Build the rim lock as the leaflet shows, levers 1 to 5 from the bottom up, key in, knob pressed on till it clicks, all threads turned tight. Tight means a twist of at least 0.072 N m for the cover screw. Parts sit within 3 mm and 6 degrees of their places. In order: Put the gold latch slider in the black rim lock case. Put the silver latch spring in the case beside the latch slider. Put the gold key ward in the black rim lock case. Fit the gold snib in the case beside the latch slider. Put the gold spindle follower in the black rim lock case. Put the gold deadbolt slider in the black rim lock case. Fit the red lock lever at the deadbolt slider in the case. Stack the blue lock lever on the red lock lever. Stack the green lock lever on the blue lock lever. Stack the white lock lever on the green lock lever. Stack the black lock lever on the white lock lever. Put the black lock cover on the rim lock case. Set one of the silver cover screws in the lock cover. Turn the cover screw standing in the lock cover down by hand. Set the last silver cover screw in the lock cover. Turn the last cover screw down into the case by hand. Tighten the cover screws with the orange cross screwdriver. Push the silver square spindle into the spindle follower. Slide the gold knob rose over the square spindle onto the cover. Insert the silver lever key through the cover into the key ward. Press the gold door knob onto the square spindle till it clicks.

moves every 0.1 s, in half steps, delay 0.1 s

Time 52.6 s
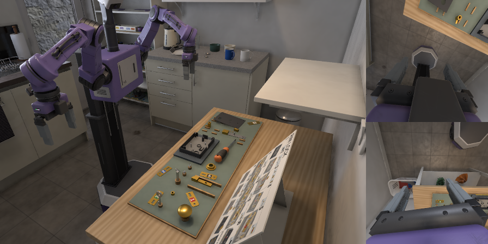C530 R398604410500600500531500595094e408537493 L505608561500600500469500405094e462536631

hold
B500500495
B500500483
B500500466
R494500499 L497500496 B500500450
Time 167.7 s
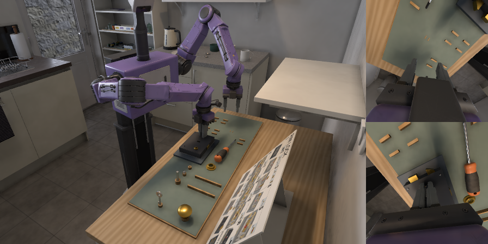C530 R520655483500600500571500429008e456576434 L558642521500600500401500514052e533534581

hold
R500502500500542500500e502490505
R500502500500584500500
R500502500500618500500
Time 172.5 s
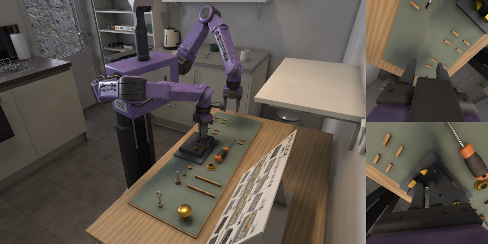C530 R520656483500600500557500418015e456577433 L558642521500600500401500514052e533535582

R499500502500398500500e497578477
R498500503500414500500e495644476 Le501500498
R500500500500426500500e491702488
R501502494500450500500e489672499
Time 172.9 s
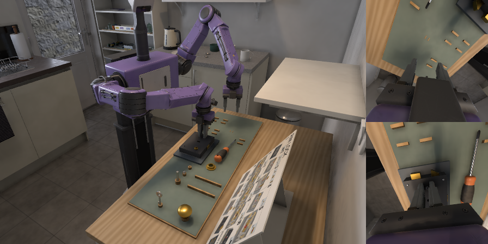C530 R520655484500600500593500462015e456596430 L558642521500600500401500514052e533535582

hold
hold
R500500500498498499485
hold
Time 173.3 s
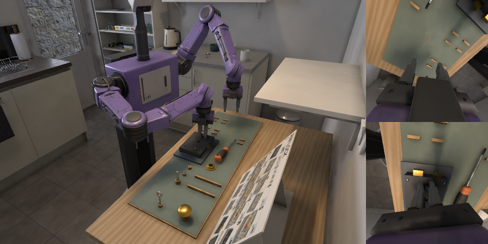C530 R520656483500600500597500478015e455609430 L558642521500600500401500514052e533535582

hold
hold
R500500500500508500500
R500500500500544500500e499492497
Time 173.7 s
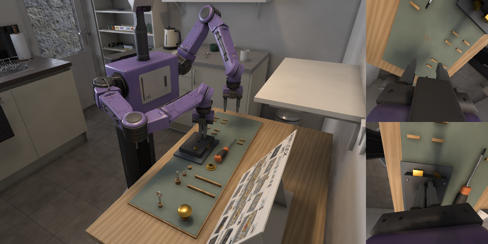C530 R520656483500600500597500477008e455609430 L558642521500600500401500514052e533535582

R500500500500586500500
R500500500500620500500e499462493
R500500500500636500500e499454493
R500500500500642500500e502458497
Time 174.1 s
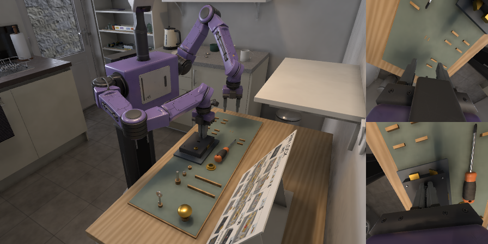C530 R520656483500600500571500430008e455604430 L558642521500600500401500514052e533535582

R500500500500644500500
R500500500500646500500e502450497
R500500500500646500500e503448502
R500500500500646500500e500454500
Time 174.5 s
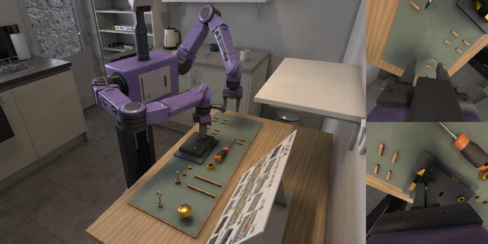C530 R520656483500600500500500400008e455596429 L558642521500600500401500514052e533535582

R500500500500646500500
R500500500500646500500e503450506
R500500500500646500500
R500500500500644500500e505448512
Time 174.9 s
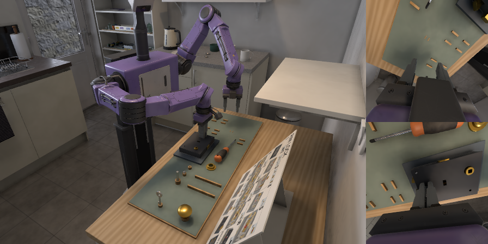C530 R520656483500600500428500430008e456589430 L558642521500600500401500514052e533535582

R500500500500644500500e501452510
R500500500499644502500
R500500500499646502500e505450516
R500500500499646502500
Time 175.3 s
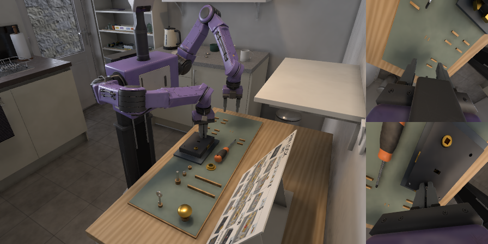C530 R520656483500600500400500502008e456580432 L558642521500600500401500514052e533535582

R498500499500646500500e503448520
R498500499500646500500
R498500499500644500500e503448527
R498500499500644500500
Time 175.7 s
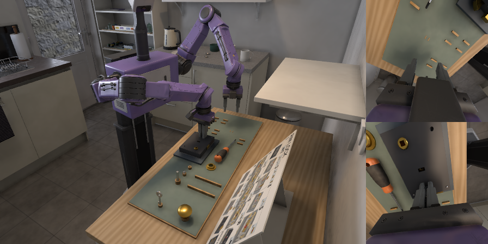C530 R520656483500600500432500573008e457572436 L558642521500600500401500514052e533535582

R498500499500638500500e505450532
R498500499500602500500
hold
hold
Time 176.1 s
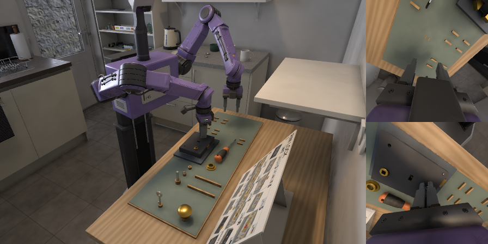C530 R520656483501600500486500599008e457565440 L558642521500600500401500514052e533535582

hold
hold
hold
R498500499499456502510
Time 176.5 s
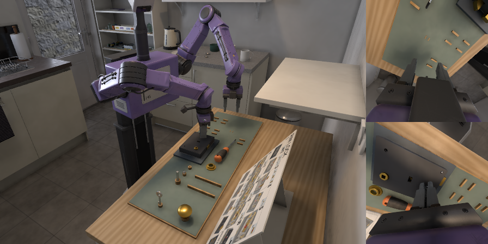C530 R520656483501600500490500599008e457565440 L558642521500600500401500514052e533535582

R498500499499412502507e499538477
R500498500500376500500
R500500500500362500500e495556468
R500500500500356500500
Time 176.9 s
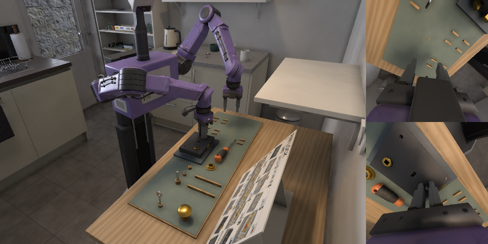C530 R520656483500600500439500579015e457571436 L558642521500600500401500514052e533535582

R500500500500356500500e497560473
R500500500500356500500
R500500500500356500500e499558481
R501500498500354500500
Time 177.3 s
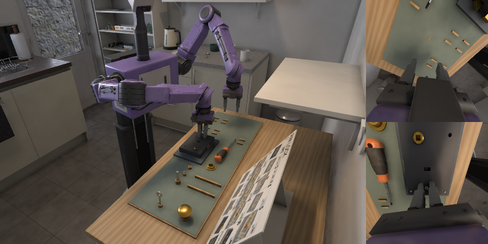C530 R520656483500600500401500512015e456580432 L558642521500600500401500514052e533535582

R500500500500354500500e495556484
R500500500500354500500
R500500500500356500500e497554489
R500500500500356500500
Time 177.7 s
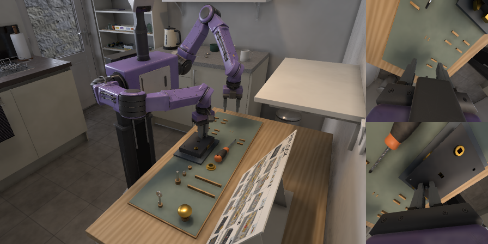C530 R520656483500600500422500437015e456588430 L558642521500600500401500514052e533535582

R501500498500356500500e498550495
R500500500500354500500
R500500500500354500500e497552496 Le499500502
R500500500501354498500
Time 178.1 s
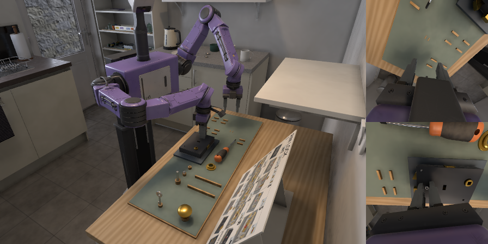C530 R520656483500600500490500400015e456595429 L558642521500600500401500514052e533535582

R500500500501356498500e497554501
R500500500500356500500
R500500500500356500500e501554507
R500500500500354500500
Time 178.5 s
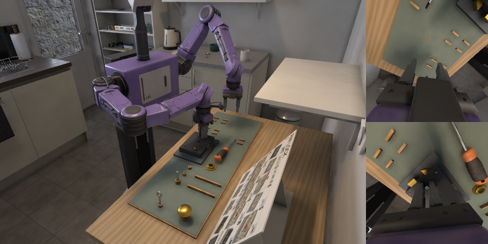C530 R520656483500600500564500423015e455603430 L558642521500600500401500514052e533535582

R500500500500362500500
R500500500500398500500
hold
hold
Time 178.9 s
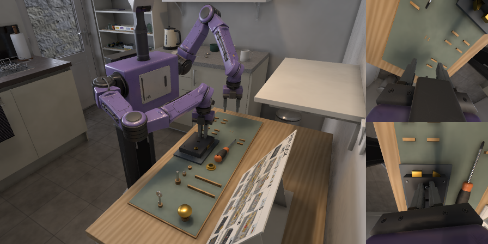C530 R520656483500600500597500474015e455609430 L558642521500600500401500514052e533535582

R500500500500492500485
hold
hold
hold
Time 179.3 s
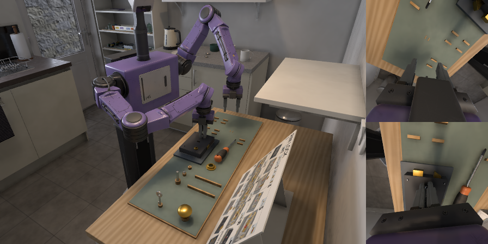C530 R520656483500600500598500478008e455609430 L558642521500600500401500514052e533535582

R500500500500508500500e498504499
R500500500500544500500e499492497
R500500500500588500500
R500500500500620500500e501462494
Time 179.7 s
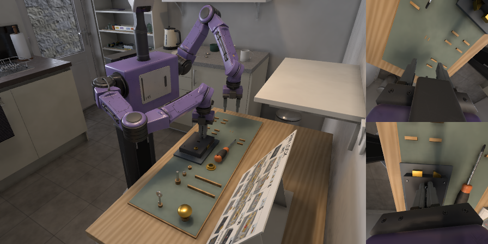C530 R520656483500600500592500460008e455608430 L558642521500600500401500514052e533535582

R500500500500636500500
R500500500500642500500e502458497
R500500500500644500500
R500500500500646500500e503454499
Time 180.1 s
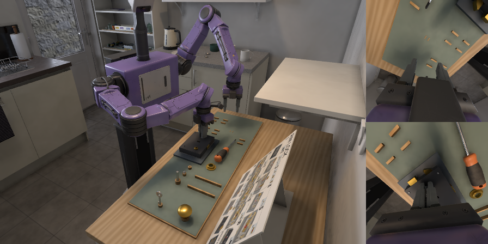C530 R520656483500600500539500408008e455601429 L558642521500600500401500514052e533535582

R500500500500646500500
R500500500500646500500e502454501
R500500500499646502500
R500500500499644502500e505452507
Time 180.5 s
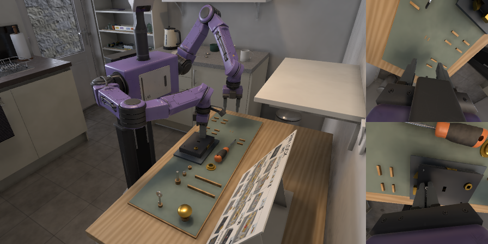C530 R520656483500600500461501408008e455593429 L558642521500600500401500514052e533534581

R500500500499644502500
R500500500500646500500e501452507
R500500500500646500500
R500500500500646500500e504450514
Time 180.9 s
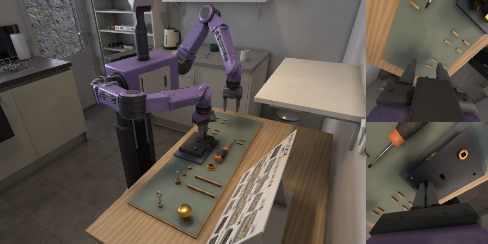C530 R520656483500600500407500463008e456585431 L558642521500600500401500514052e533535582

R500500500500646500500
R500500500499646502500e504448518
R500500500499644502500
R500500500499644502500e504446525
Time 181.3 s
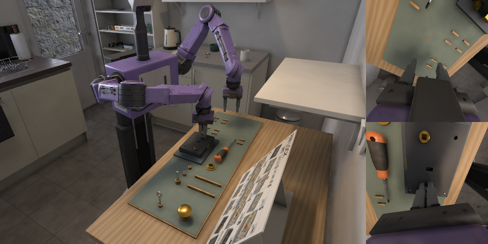C530 R520656483500600500409500541008e456576434 L558642521500600500401500514052e533535582

R500500500500644500500e503448527
R500500500500646500500
R500500500500638500500e503448531
R500500500500602500500
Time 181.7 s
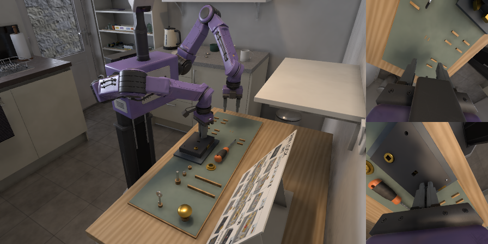C530 R520656483500600500465500594008e457568438 L558642521500600500401500514052e533535582

hold
R500500500500524500500
hold
hold
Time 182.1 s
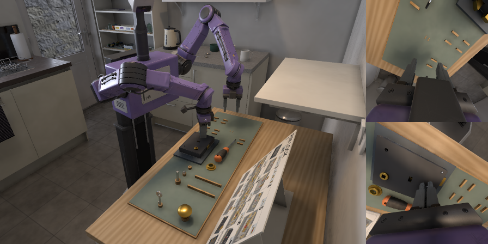C530 R520656483500600500489500599008e457565440 L558642521500600500401500514052e533535582

hold
R500500500500456500510e499520486
R500500500500412500507
R500500500500376500500e497552469
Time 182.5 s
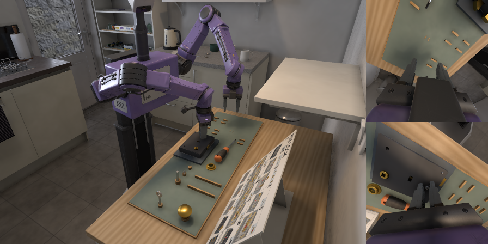C530 R520656483500600500472500596018e457567439 L558642521500600500401500514052e533535582

R499500497500362500500
R498500499500356500500e496558470
R500500500500356500500
R500500500500356500500e497556477
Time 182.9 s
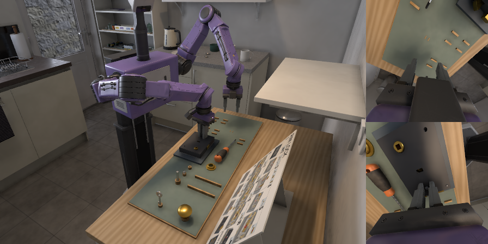C530 R520656483500600500413499549015e456576434 L558642521500600500401500514052e533535582

R500500500500356500500
R500500500500354500500e495556481
R500500500501354498500
R501500498501354498500e494554485
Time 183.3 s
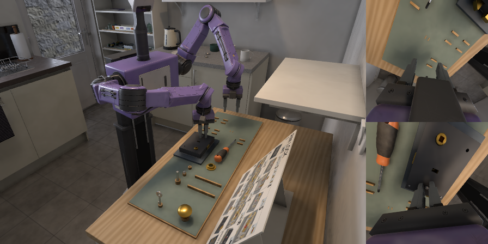C530 R520656483499600500404500472015e456584431 L558642521500600500401500514052e533535582

R500500500501356498500
R500500500498356499500e496552491
R500500500498356499500
R500500500500354500500e498552495
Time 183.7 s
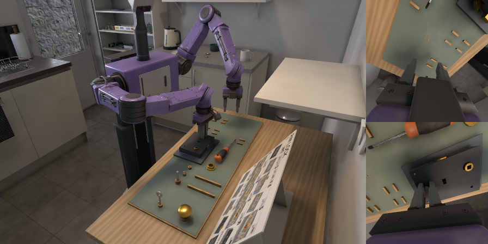C530 R520656483500600500452500412015e456592430 L558642521500600500401500514052e533535582

R500500500500354500500
R500500500500354500500e497552498
R500500500500356500500
R500502500500356500500e498554503
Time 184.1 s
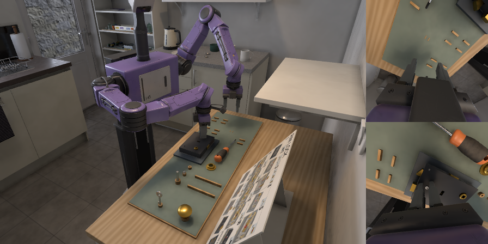C530 R520656483500600500530500405015e455600429 L558642521500600500401500514052e533535582

R500502500500356500500
R500500500500354500500e495552504
R500500500500362500500
R500500500500398500500
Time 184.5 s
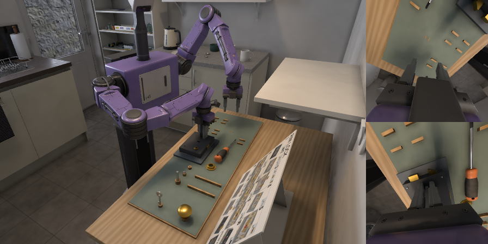C530 R520656483500600500589500454015e455607430 L558642521500600500401500514052e533535582

hold
R500500500500476500500
R500500500500492500485
hold
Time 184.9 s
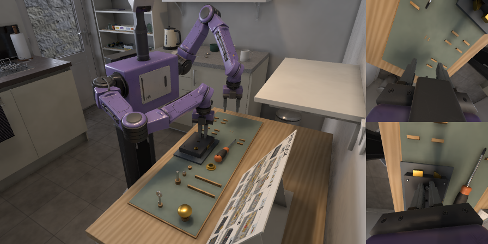C530 R520656483500600500597500478008e455609431 L558642521500600500401500514052e533535582

hold
hold
R500500500500508500500
R500500500500544500500e499492497
R500500500500588500500
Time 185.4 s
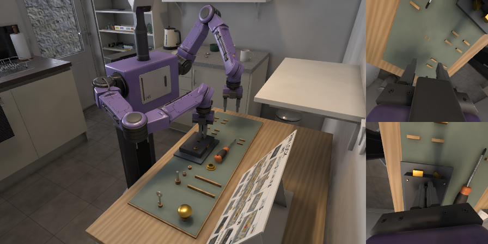C530 R520656483500600500596500472008e455609430 L558642521500600500401500514052e533535582

R500500500500620500500e499464493
R500500500500636500500
R500500500500642500500e502458497
R500500500500644500500
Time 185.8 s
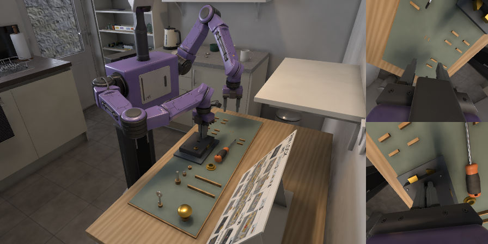C530 R520656483500600500556500417008e455603430 L558642521500600500401500514052e533535582

R500500500500646500500e503456499
R500500500500646500500
R500500500500646500500e500450500
R500500500500646500500
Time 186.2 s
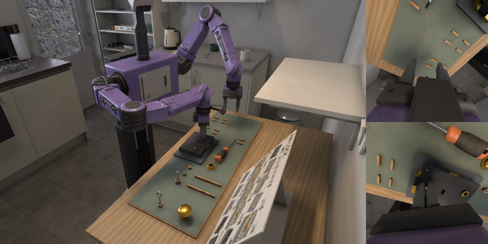C530 R520656483500600500480500402008e455595429 L558642521500600500401500514052e533535581

R500500500500646500500e505452507
R500500500499644502500
R500500500499644502500e502452508
R500500500500644500500
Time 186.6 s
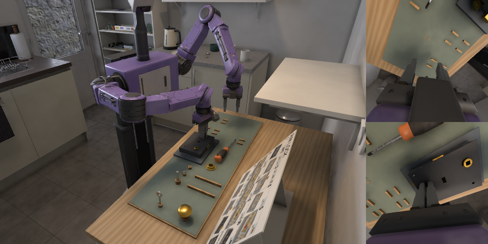C530 R520656483500600500416500445008e456587430 L558642521500600500401500514052e533535582

R500500500500646500500e502450513
R500500500500646500500
R500500500500646500500e504450518
R500500500500646500500
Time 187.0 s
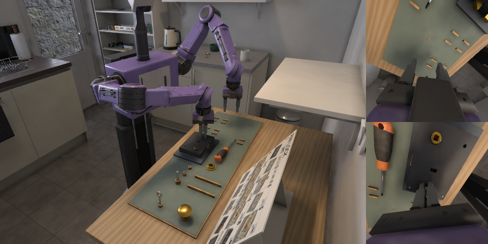C530 R520656483500600500402500522008e456579433 L558642521500600500401500514052e533535582

R500500500500646500500e503448523
R500500500500646500500
R500500500500644500500e505450528
R500500500500638500500
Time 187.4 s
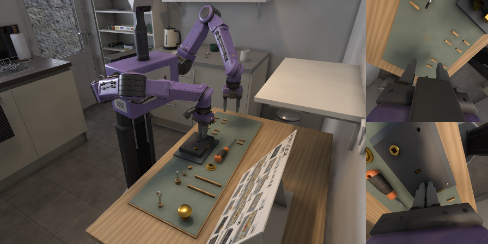C530 R520656483500600500448500585008e457570437 L558642521500600500401500514052e533535582

R500500500500600500500
R500500500500558500500
hold
hold
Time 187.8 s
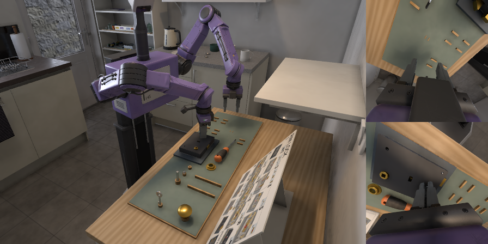C530 R520656483500600500488500599008e457565440 L558642521500600500401500514052e533535582

hold
hold
R500500500500456500510e499522486
R500500500500412500507
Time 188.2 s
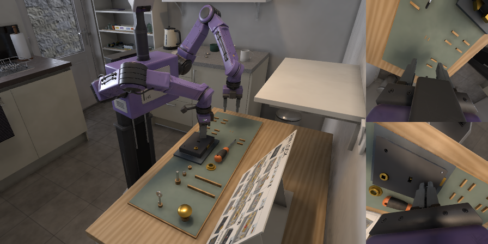C530 R520656483500600500485500599013e457566440 L558642521500600500401500514052e533535582

R500500500500376500500e496548470
R498500499500362500500e496554470
R500500500500356500500
R500500500500356500500e498556476
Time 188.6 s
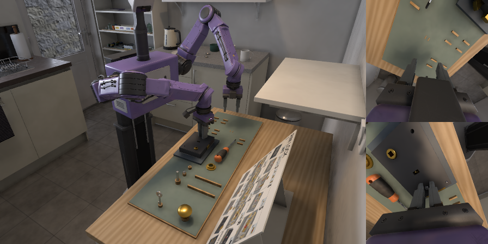C530 R520656483500600500425500566015e457574435 L558642521500600500401500514052e533535582

R501500498500356500500
R501500498500356500500e496556479
R500500500500354500500
R500500500500354500500e495556484
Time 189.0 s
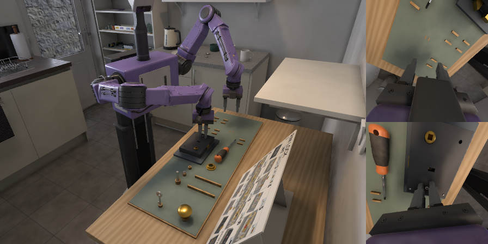C530 R520656483500600500400500492015e456582432 L558642521500600500401500514052e533535582

R500500500500354500500
R500500500500356500500e495554488
R500500500501356498500
R500500500501356498500e497552494
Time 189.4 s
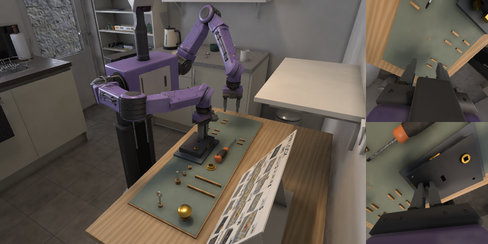C530 R520656483500600500436500423015e456590430 L558642521500600500401500514052e533535582

R500500500500354500500
R500500500500354500500e497552498 Le499500502
R500500500500354500500
R500500500500356500500e497554501
